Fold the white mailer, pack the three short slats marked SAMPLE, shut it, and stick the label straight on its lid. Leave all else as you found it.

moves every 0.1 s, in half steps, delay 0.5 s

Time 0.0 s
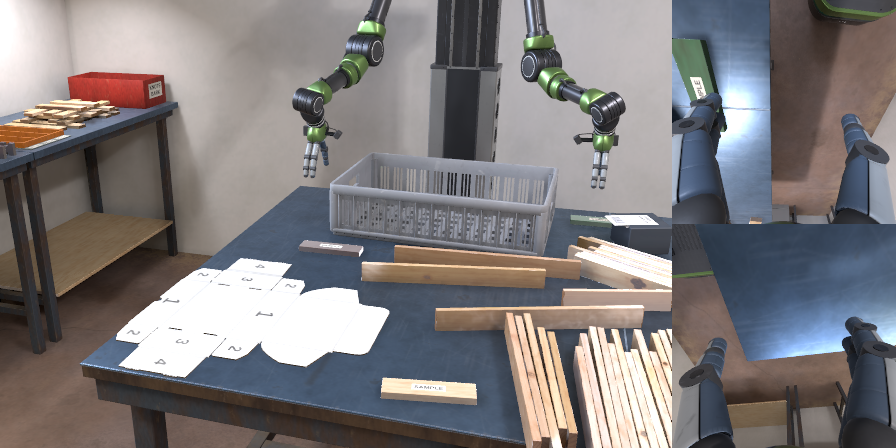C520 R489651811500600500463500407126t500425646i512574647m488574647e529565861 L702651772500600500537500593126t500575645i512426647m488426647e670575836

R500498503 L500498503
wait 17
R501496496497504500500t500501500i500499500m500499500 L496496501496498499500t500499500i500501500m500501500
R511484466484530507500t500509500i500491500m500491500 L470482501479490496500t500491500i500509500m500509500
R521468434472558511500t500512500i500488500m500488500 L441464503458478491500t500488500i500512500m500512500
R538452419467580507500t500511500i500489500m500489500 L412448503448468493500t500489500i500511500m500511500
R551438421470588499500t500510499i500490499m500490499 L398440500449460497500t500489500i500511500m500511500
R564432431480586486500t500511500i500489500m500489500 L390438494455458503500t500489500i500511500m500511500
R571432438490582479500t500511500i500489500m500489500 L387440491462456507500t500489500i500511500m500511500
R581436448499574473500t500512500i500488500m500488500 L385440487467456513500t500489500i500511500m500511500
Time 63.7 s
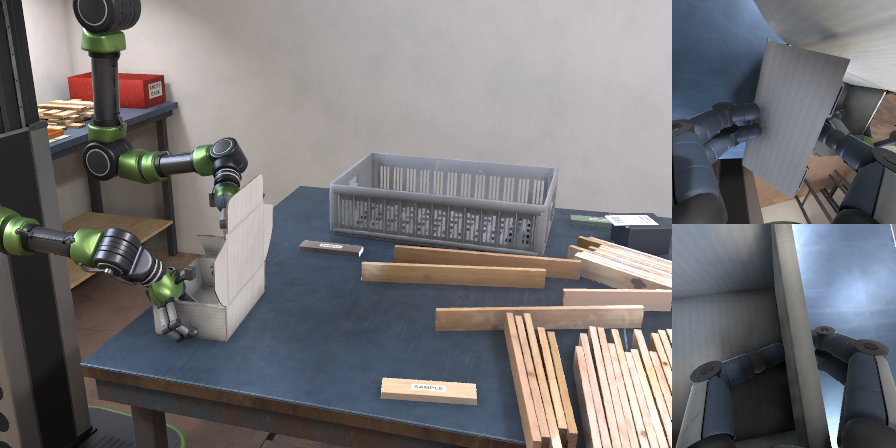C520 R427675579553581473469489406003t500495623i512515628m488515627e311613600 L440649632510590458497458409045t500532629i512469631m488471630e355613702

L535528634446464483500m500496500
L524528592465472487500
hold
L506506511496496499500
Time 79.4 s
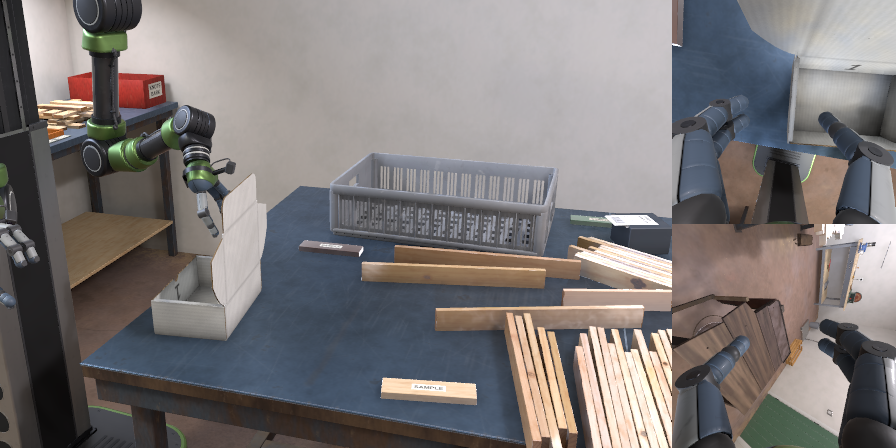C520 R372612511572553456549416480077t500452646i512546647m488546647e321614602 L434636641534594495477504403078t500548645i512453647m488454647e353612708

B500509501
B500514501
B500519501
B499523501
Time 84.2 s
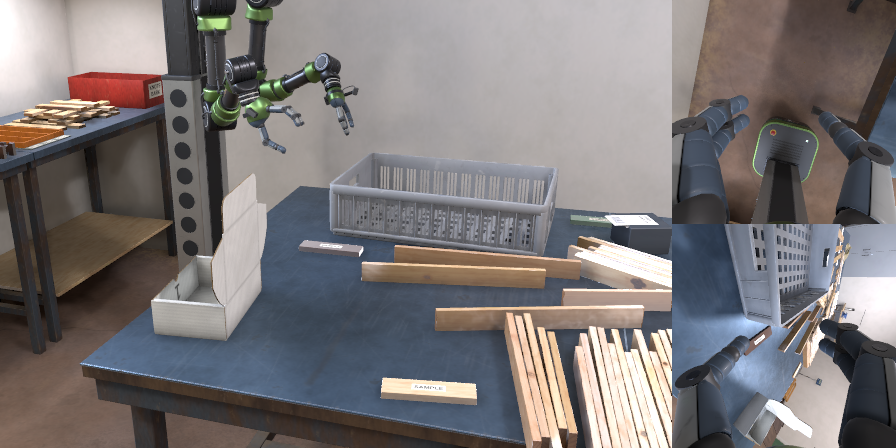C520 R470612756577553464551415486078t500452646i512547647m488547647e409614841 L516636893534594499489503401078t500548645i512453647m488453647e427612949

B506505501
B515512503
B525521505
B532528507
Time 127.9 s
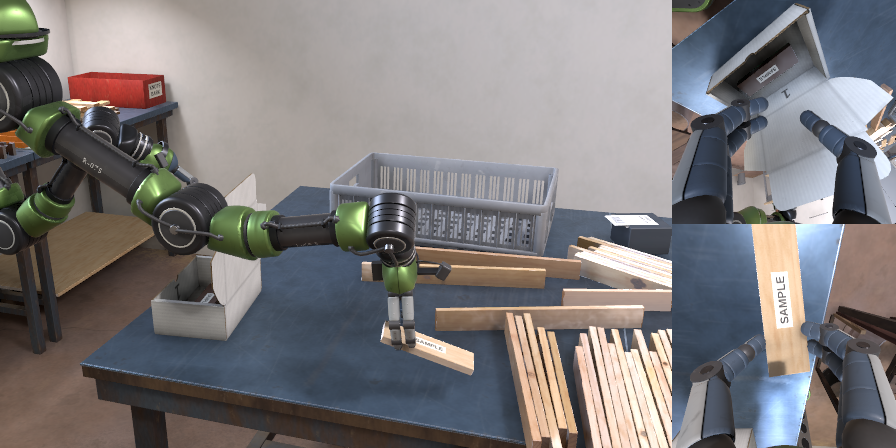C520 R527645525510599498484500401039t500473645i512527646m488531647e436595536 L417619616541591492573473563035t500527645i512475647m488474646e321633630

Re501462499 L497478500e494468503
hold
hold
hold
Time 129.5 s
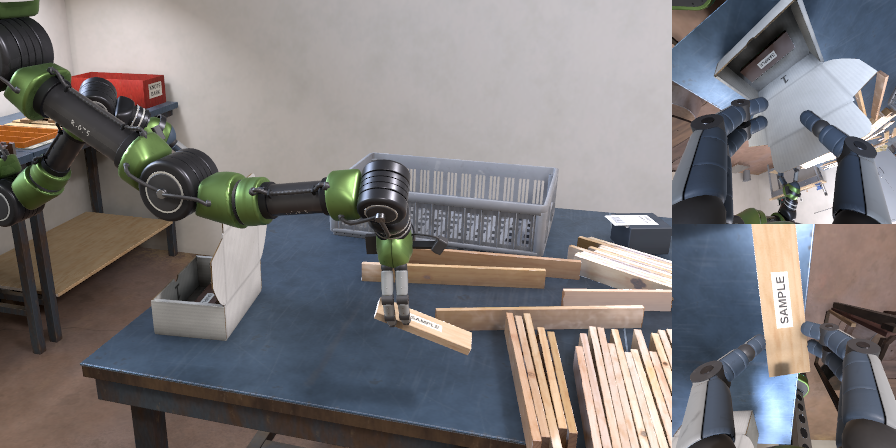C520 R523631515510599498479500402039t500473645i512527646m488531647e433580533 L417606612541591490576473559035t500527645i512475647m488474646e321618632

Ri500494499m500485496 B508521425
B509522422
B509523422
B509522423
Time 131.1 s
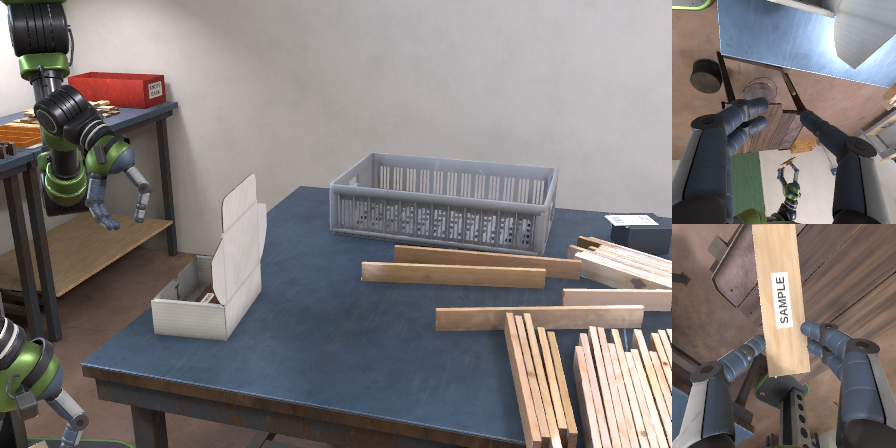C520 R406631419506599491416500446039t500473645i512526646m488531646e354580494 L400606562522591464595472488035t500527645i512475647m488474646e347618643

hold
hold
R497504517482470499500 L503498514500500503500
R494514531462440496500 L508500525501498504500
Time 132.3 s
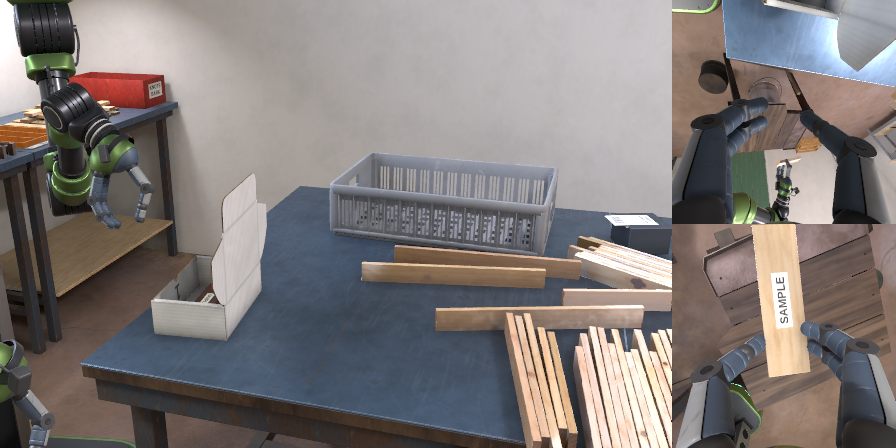C520 R401635424522591465455478414039t500472645i512526646m488531646e348597507 L403606566518592464596476488035t500527645i512475647m488474646e349618646

R499502561451410493500 L520502537500498506500
R499498564452408494500 L520502537501496507500
R499496569455406497500 L520502537501496507500
R499494575458406500500 L520500540499496507500
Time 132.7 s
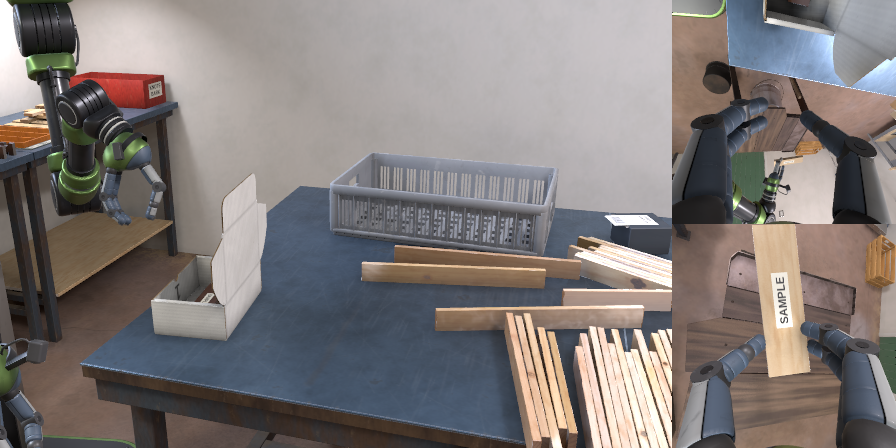C520 R402637432545578457496454411039t500472645i512526646m488531646e344606516 L406607571514592464597481489035t500527645i512475647m488474646e351619647

R499494581459406501500 L520502540499498507500
R500490585459404501500 L520502542499498507500
R501486586458404500500 L521502544500498506500
R503484588460404500500 L521500544499496507500
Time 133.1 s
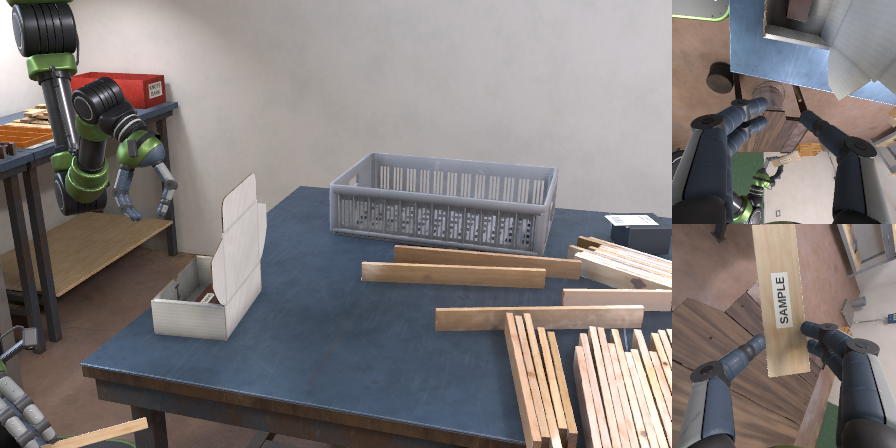C520 R403637442570564468536430439039t500472645i512526646m488531646e339613525 L409607578511593465598485491035t500527645i512475647m488474646e352619650

R504480589459406501500 L523500542499496507500
R507478592459406501500 L523502545499496507500
R510476595458406503500 L524502547497496506500
R511472599459404504500 L523502548497496506500
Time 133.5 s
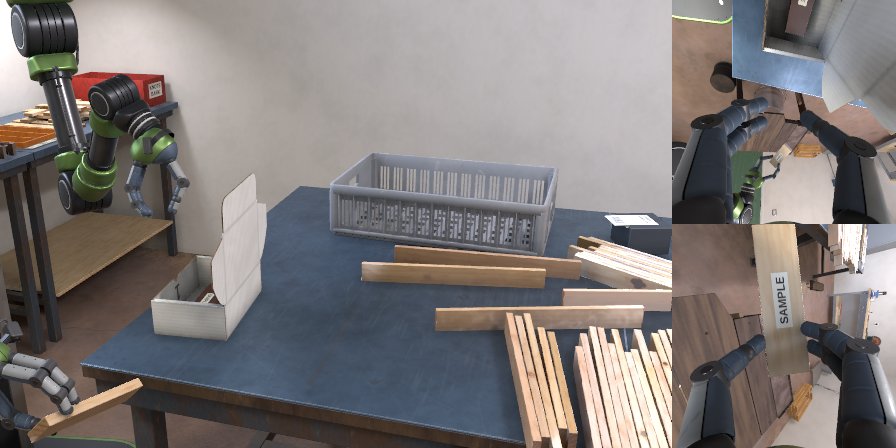C520 R403636459580560501560420495039t500472645i512526646m488531646e337617533 L414608585507593464599490492035t500527645i512475647m488474646e355620653

R513470606458404506500 L524500550497496506500
R514468613458406506500 L524500552496496507500
R515466620459408507500 L525502554494496506500
R517464624459408510500 L525502557494496506500
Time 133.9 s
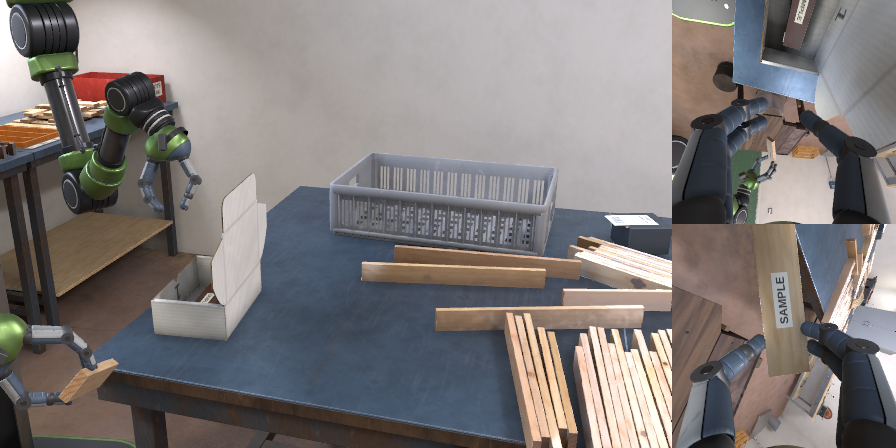C520 R405632475570565530548426548039t500472645i512526646m488531646e338618537 L418608593503593463600494495035t500527645i512475647m488474646e357620656

R517464627459412510500 L527502558493496504500
R518464632460416508500 L527502558493496504500
R517466633462422507500 L527502558493494501500
R518466634463426506500 L525502559493494501500
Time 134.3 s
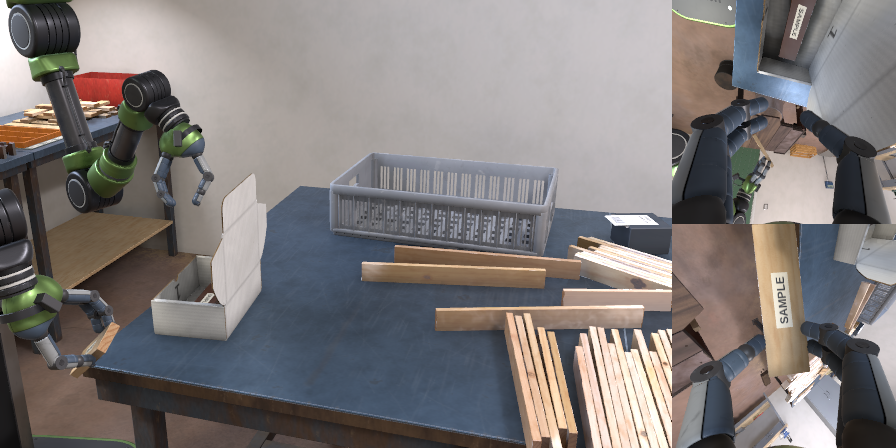C520 R407628493548576544517443580039t500472645i512526646m488531646e339620542 L422608600501592461600498497035t500527645i512475647m488474646e358620659

R518468634466432506500 L525502559493494501500
R520470636466438506500 L527502558492494503500
R520474636467442504500 L527504558490494501500
R520476636469446503500 L528506557492494500500
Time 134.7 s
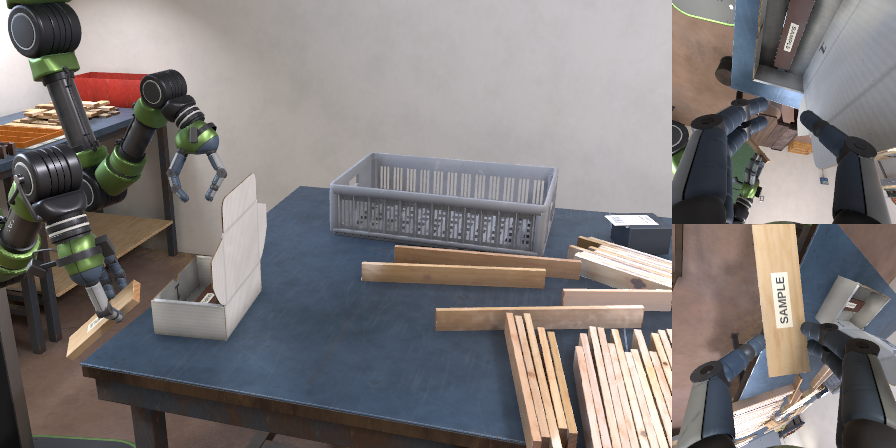C520 R410623515519589541473465590039t500472645i512526646m488531646e342621550 L427609610499591458600501500035t500527645i512475647m488474646e359621663

R520480636472450503500 L530508555490496499500
R521484637473454504500 L531510551490496499500
R521490637476460507500 L534514548490496499500
R522496636479464507500 L535518550489496500500
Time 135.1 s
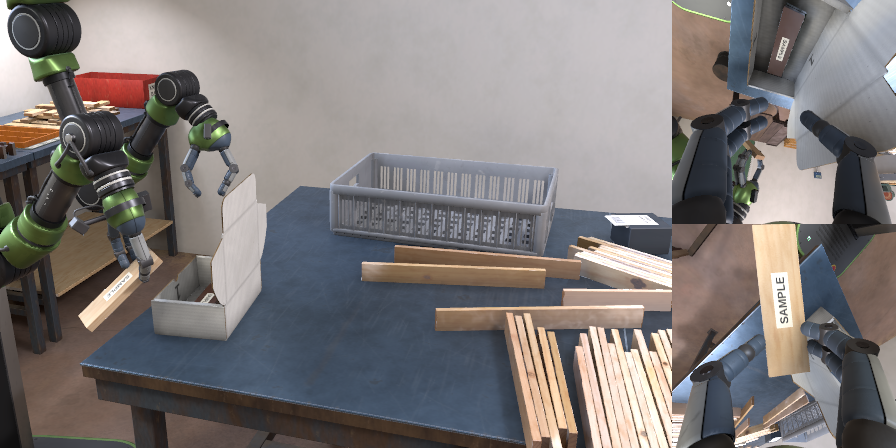C520 R413617539501597523438482577039t500472645i512526646m488531646e345622559 L433609620500588453600502503035t500527645i512475647m488474646e359621668

R524504634480468506500 L537520551489496500500
R525510633483470506500 L537520551489494500500
R528518630484474504500t500511498i500495500m500485496 L535520550487494499500
R531526627487476501500 L534518551486492497500
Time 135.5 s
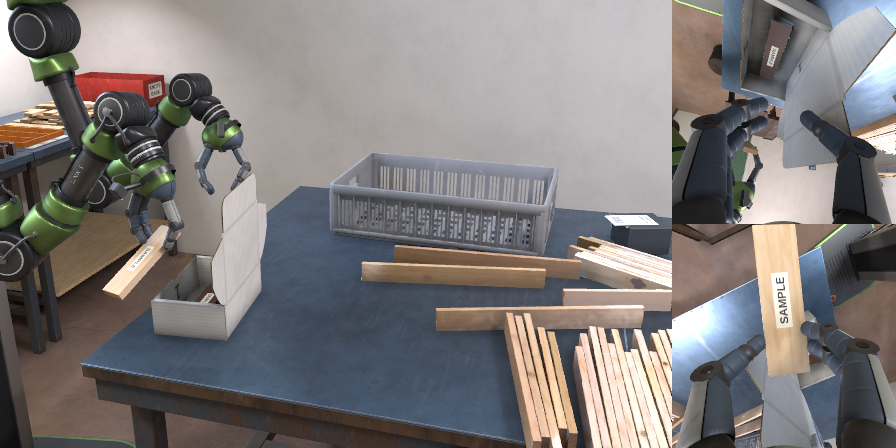C520 R417614562494600504418493557039t500472645i512526646m488531646e347622568 L438611630501585448600502506035t500527645i512475647m488474646e359622672

R532538623489478500500 L534518554484492496500
R534550619489480497500 L534518554483492494500
R531560613489482497500 L534516554483490494500
R528564605490484496500 L531512551484490493500
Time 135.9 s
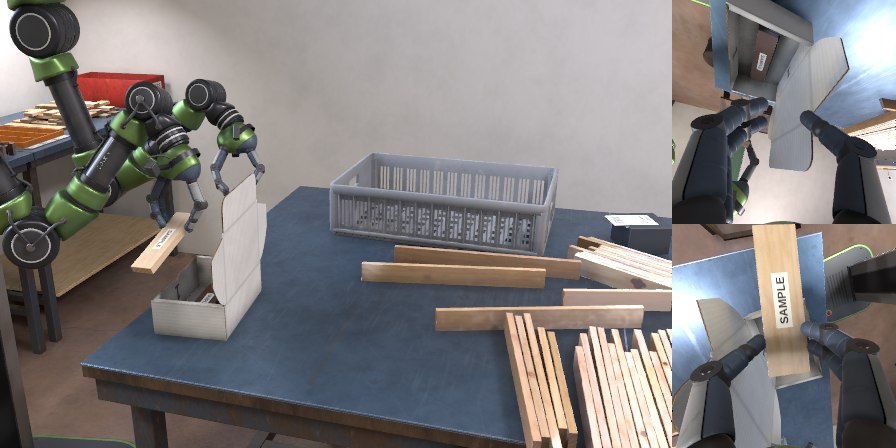C520 R422615586490599490408495540039t500472645i512526646m488531646e352620578 L445615638502581442600503508035t500527645i512475647m488474646e359622675

R518546569494488497500 L520506534489492494500
R508524531
hold
R497500497 L497498497
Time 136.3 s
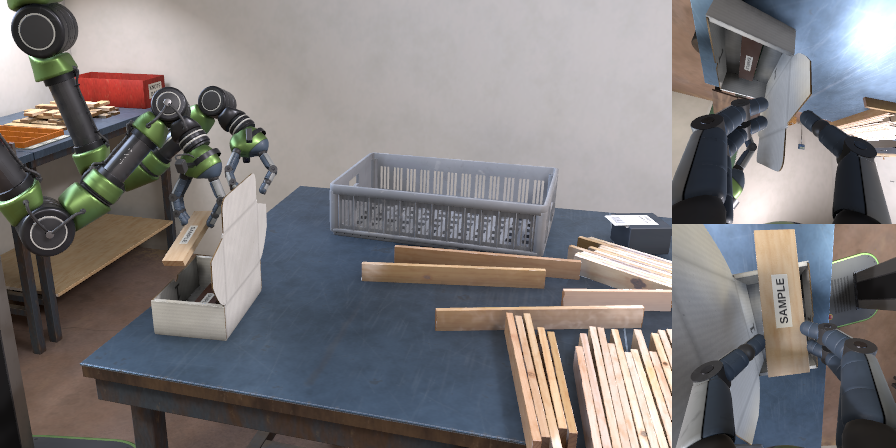C520 R428623608492598480404498527039t500472645i512526647m488531646e354617587 L452618648507575434599502513035t500527645i512475647m488474646e358622679

hold
hold
hold
R499498496 L499498499
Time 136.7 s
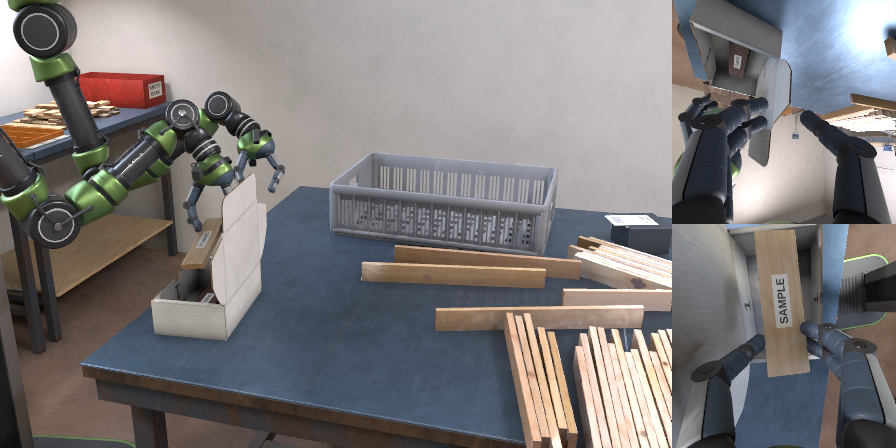C520 R432630620495597476402500521039t500472645i512526647m488531646e355616592 L456619654512570430599500517035t500527645i512475647m488474646e357622681

L499498496
hold
hold
hold
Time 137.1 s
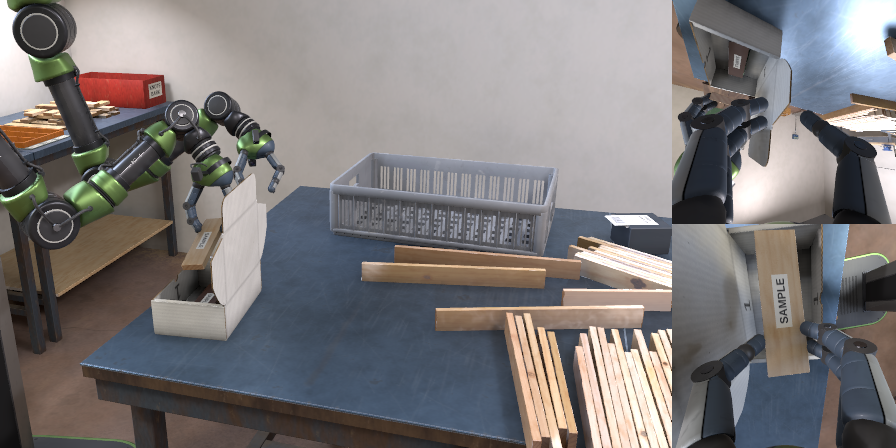C520 R432630619495597476402500521039t500472645i512526647m488531646e355616592 L456619653512570430599500517035t500527645i512475647m488474646e357622681

R499500499
hold
R499516499493500501500
R499542501483502503500 L497498497
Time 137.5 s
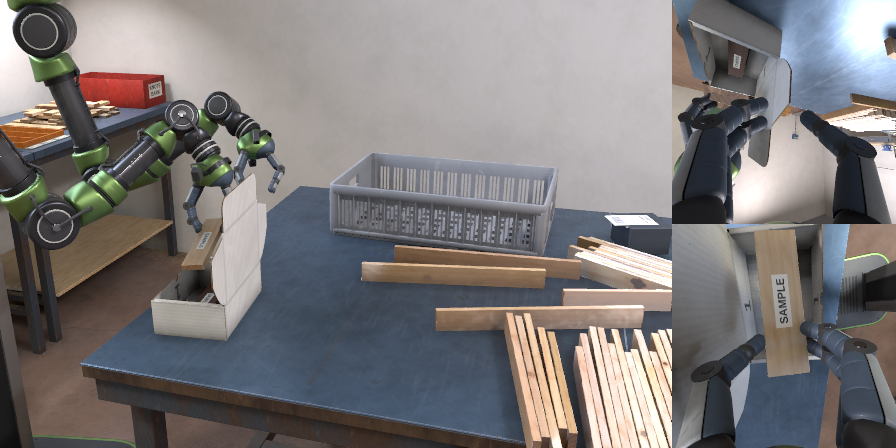C520 R432630619495597476402500521039t500472645i512526647m488531646e355616592 L456619653512570430599500517035t500527645i512475647m488474646e357622681

R499576504475502506500
R499602504472502506500
R497616503475500506500
R497614500480500503500
R497596500487500501500
R497568497
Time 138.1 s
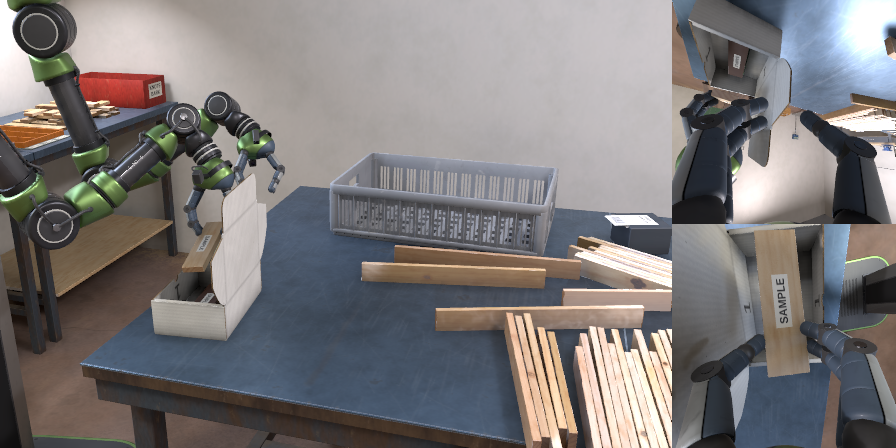C520 R432635619493595470402500522039t500472645i512526647m488531646e354616593 L456619653512570430599500517035t500527645i512475647m488474646e357622681

R499542499
R499524499
R499512499
hold
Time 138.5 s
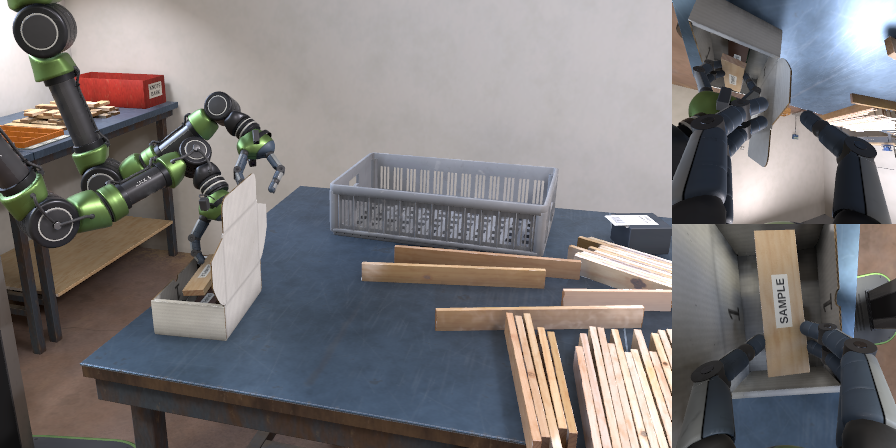C520 R432652619490590457402500522039t500472645i512526647m488531646e353616594 L456619653512570430599500517035t500527645i512475647m488474646e357622681

hold
R497502497500500500500t500509498i500497499m500489497
Rt500503499i500499499m500496499
Rt500499500i500501500m500501500
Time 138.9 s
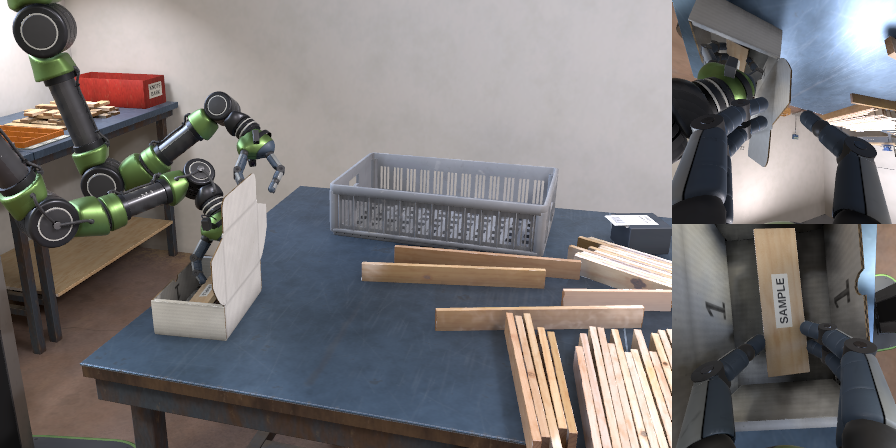C520 R432662619490589455403500522039t500472645i512526647m488531646e353616594 L456619653512570430599500517035t500527645i512475647m488474646e357622681

Rt500498500i500502500m500502500
Rt500497500i500504501m500503500
Rt500496500i500506501m500504500
Rt500492500i500513501m500508500
Ri500514500m500506500
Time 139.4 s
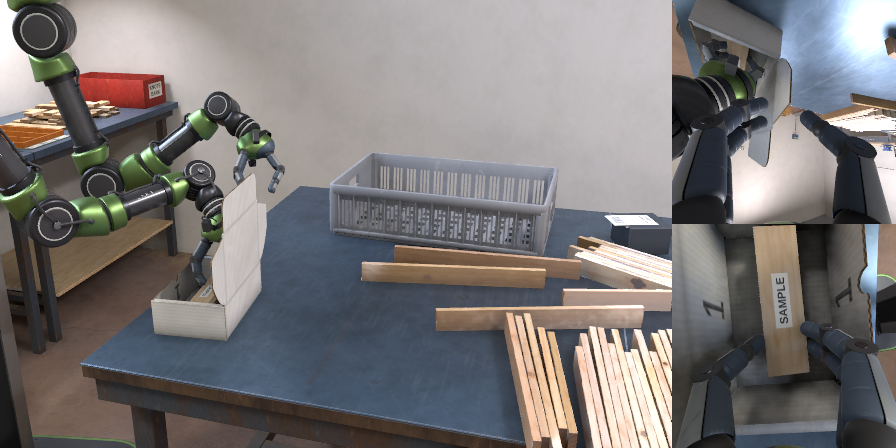C520 R432663619490588455403500522040t500471645i512526646m488531646e353616594 L456619653512570430599500517035t500527645i512475647m488474646e357622681

Ri500513500
Ri500504500m500499500
R497496500i500498500m500497500
R497492500
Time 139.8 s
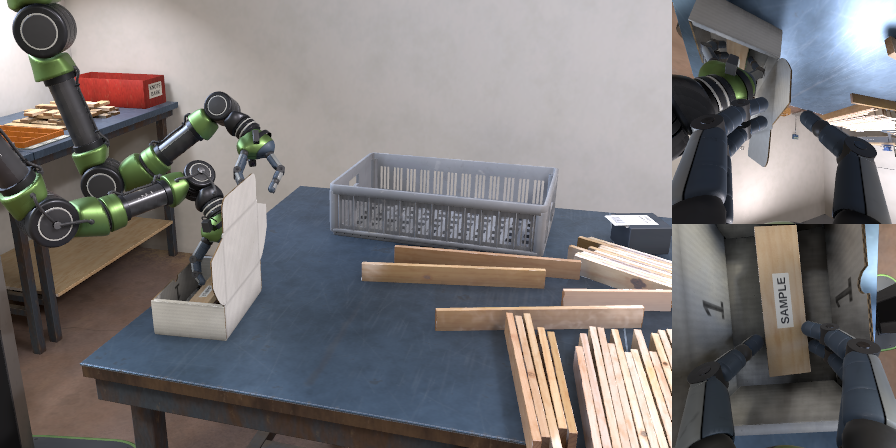C520 R432663619490589455403500522050t500466646i512530646m488536646e353616594 L456619653512570430599500517035t500527645i512475647m488474646e357622681

R499482499503500500500
R499452499511500497500
R499422496521500496500
R497398494535500493500
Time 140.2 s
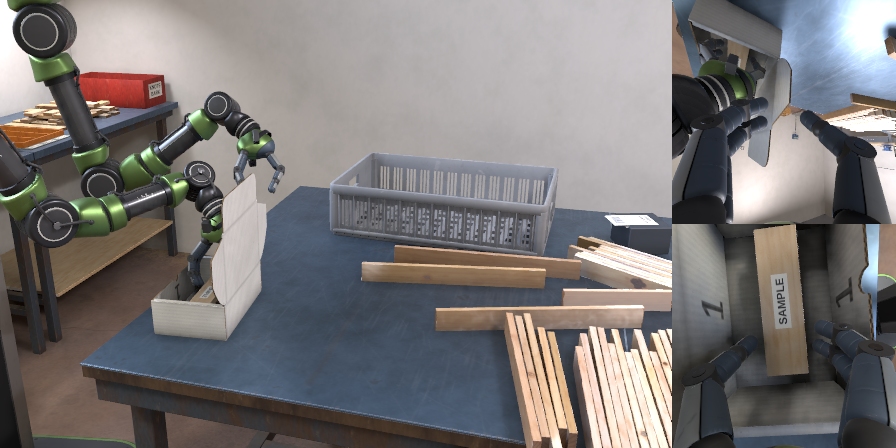C520 R432663619490589455403500522060t500462645i512540647m488539646e353616594 L456619653512570430599500517035t500527645i512475647m488474646e357622681

R494392486547500490500
R483406452554506489500
R469422415558512490500
R465434388558516490500
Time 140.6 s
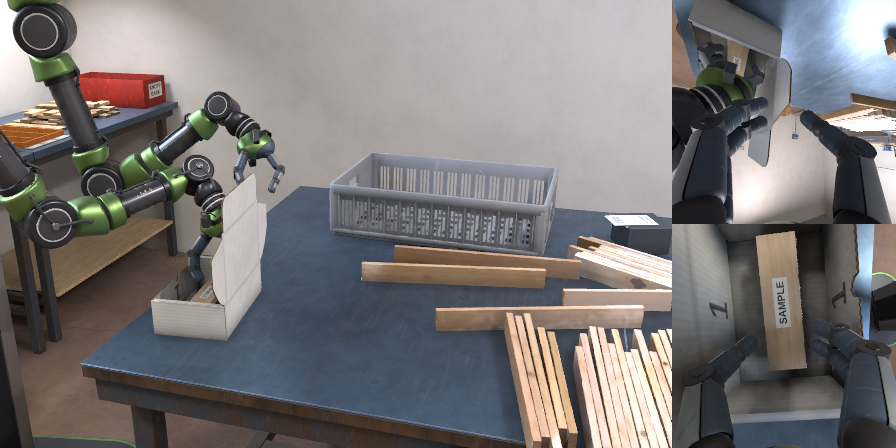C520 R432658620490590458403500522058t500462645i512538646m488537646e353616594 L456619653512570430599500517035t500527645i512475647m488474646e357622681

R466436378555516487500
R473436377551518483500
R479438377545520480500
R487440377542520477500
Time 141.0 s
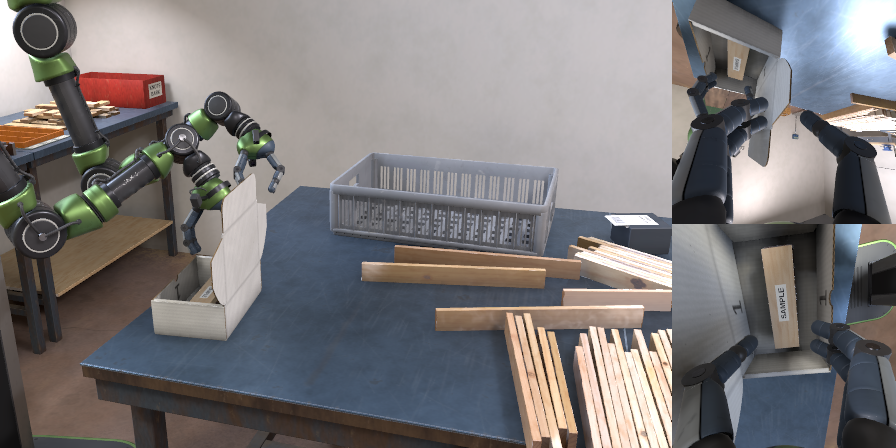C520 R430641616496599486403499524058t500462645i512538646m488537646e349619587 L456619653512570430599500517035t500527645i512475647m488474646e357622681

R499446377541522476500
R511454376541522473500
R526466376541524473500
R538484377544524473500
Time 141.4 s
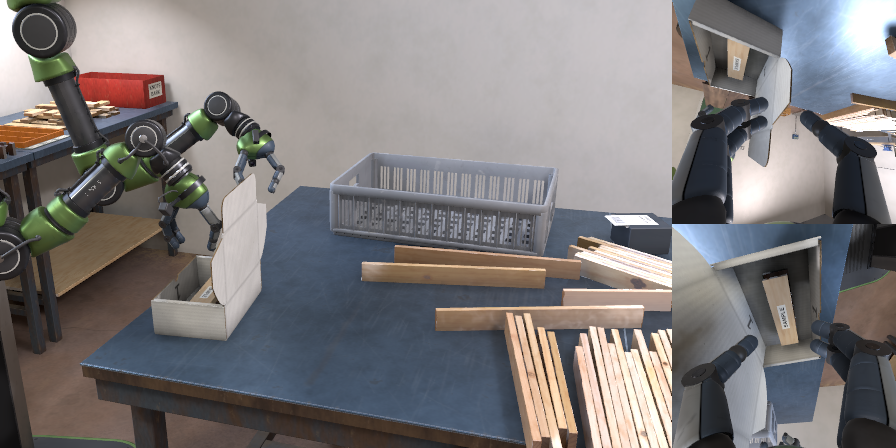C520 R425630595505598520406498533058t500462645i512538646m488537646e338624574 L456619653512570430599500517035t500527645i512475647m488474646e357622681

R545496384544524476500
R534502418533518484500
hold
R503500489
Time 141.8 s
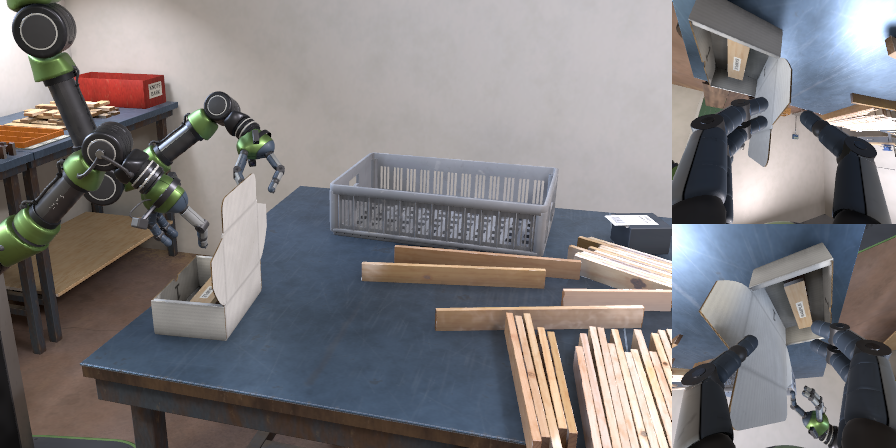C520 R426620574523587543411501546058t500462645i512538646m488537646e331625568 L456619653512570430599500517035t500527645i512475647m488474646e357622681

hold
hold
hold
hold
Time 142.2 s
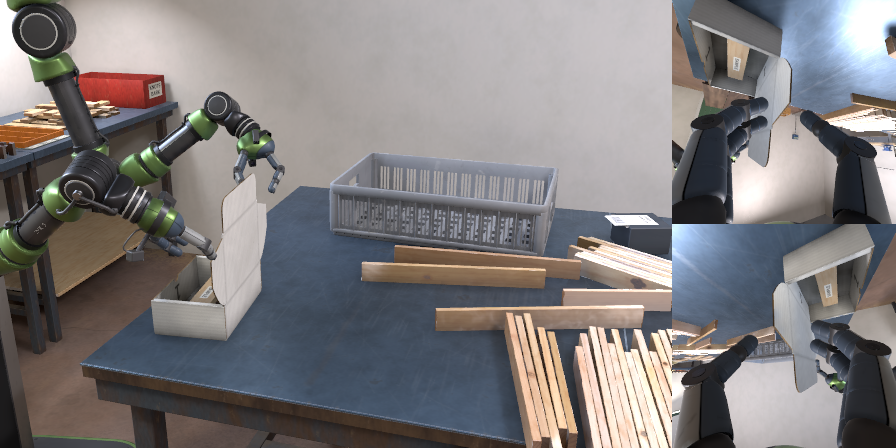C520 R434619556540571558418500557058t500462645i512538646m488537646e330625565 L456619653512570430599500517035t500527645i512475647m488474646e357622681

R501504504t500505500i500495500m500495500 L506520477t500496500i500505500m500505500
R504508507 L510540456
R507510510t500505500i500495500m500495500 L509550449i500505500
R507510510t500505500i500495500m500495500 L504544456t500496500i500505500m500505500
R507510510t500505500i500495500m500495500 L500530472t500496500i500505500m500504500
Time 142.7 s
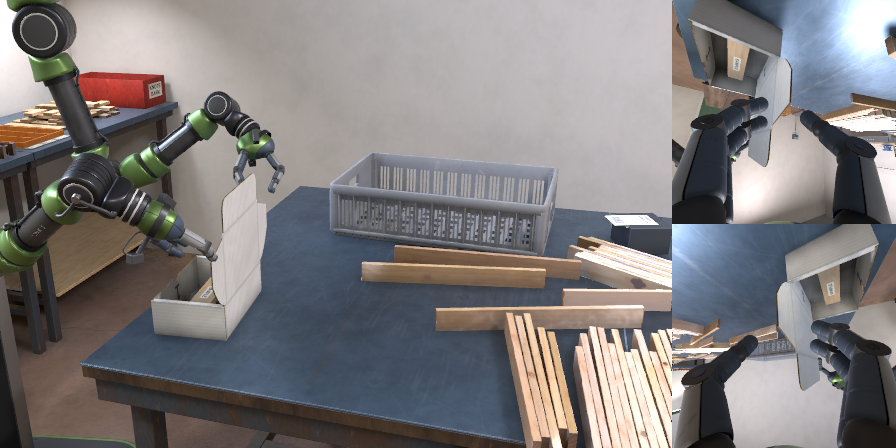C520 R434619555540571558418500557058t500462645i512538646m488537646e330625564 L456619653512570430599500517035t500527645i512475647m488474646e357622681

R506512511t500505500i500495500m500495500 L497516483i500505500m500504500
R507510510t500505500i500495500m500495500 Lt500496500i500505500m500505500
R507510510t500505500i500495500m500495500 Lt500496500i500505500
R507510510500498500500t500505500i500495500m500496500 Li500505500m500505500
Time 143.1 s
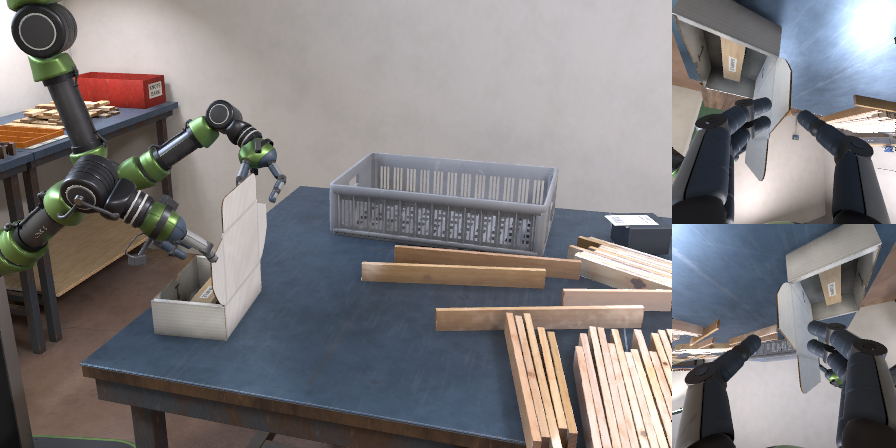C520 R435620556540571558418500557050t500466646i512533647m488533646e330625565 L457625647512571430599500517028t500523645i512479647m488479646e356623679

R507514510t500505500i500495500m500496500 Lt500496500i500505500m500505500
R510520518t500505500i500495500m500496500 Lt500496500i500505500m500505500
R513528524t500505500i500495500m500496500 Li500505500m500505500
R508524523t500505500i500495500m500496500 Lt500496501i500505500m500505500
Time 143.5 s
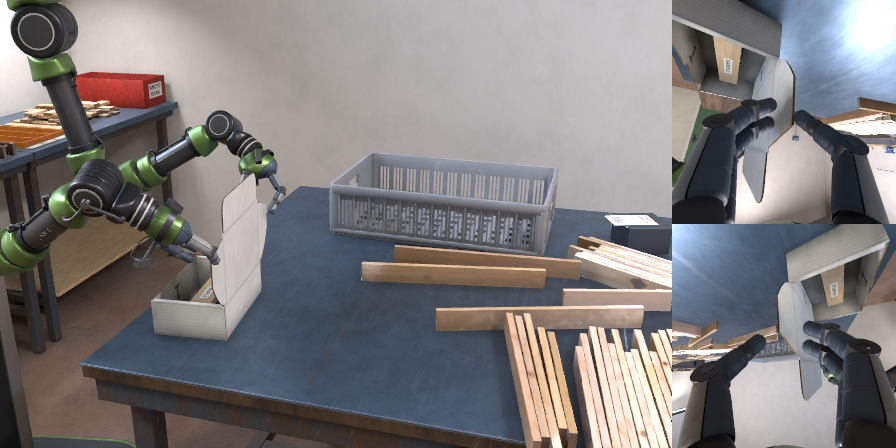C520 R437623558540571558418500557037t500472646i512527647m488527646e330625565 L458629643512570430599500517017t500519645i512485647m488484646e354623678

R506516514t500505500i500495500m500496500 Lt500496501i500505500m500501500
R501506507t500505500i500495500m500496500 Lt500497498i500503498m500503498
Rt500505500i500495500m500496500 Lt500489494i500508496m500510495
Rt500505500i500495500m500496500 Lt500483490i500512493m500516492
